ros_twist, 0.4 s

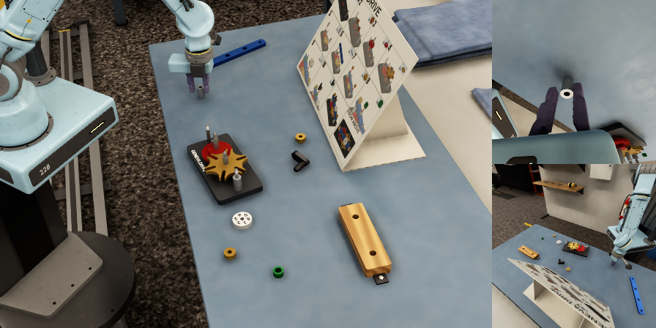R 377 335 32, 0 0 -100, 91 42 0, 25. Camera 1344 -786 1064, -46 60 -66, 83 56 -7

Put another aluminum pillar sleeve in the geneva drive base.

twist: {linear: {x: 0.000, y: 0.000, z: -0.001}, angular: {x: 0.00, y: 0.00, z: 0.00}}
gripper: {position: 0.000}
